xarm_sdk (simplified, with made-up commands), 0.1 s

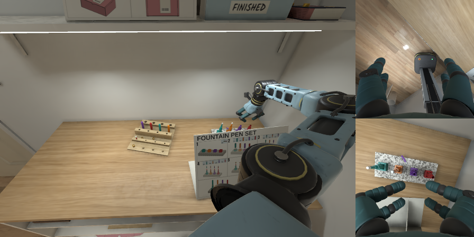R 236 -744 168, 11 -14 -98, -54 -84 6, 33, tips 19 -23 110, 19 26 111, -19 26 111, -19 -26 111. L 509 213 387, 0 0 -100, 0 -100 0, 112, tips 19 66 131, 19 -66 131, -19 -66 131, -19 66 131. Base. Head -46 41. Camera 111 -62 679, 52 -54 -66, -72 -70 0
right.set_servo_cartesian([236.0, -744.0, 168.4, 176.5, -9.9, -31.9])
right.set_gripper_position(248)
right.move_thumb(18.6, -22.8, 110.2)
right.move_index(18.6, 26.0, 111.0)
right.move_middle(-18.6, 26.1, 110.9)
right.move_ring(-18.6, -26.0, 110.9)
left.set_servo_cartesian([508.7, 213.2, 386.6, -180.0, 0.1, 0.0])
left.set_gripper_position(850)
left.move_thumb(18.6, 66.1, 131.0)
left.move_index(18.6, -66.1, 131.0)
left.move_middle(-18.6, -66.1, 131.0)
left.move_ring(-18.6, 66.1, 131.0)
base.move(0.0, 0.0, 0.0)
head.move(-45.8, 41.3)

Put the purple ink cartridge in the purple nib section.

right.set_servo_cartesian([237.4, -742.8, 168.9, 176.5, -9.9, -31.9])
right.set_gripper_position(141)
right.move_thumb(18.6, -16.8, 109.2)
right.move_index(18.6, 17.0, 109.0)
right.move_middle(-18.6, 16.1, 108.9)
right.move_ring(-18.6, -17.0, 108.9)
left.set_servo_cartesian([510.3, 214.5, 385.7, -180.0, 0.1, 0.0])
base.move(-6.8, -5.7, 0.7)
head.move(-45.7, 41.3)
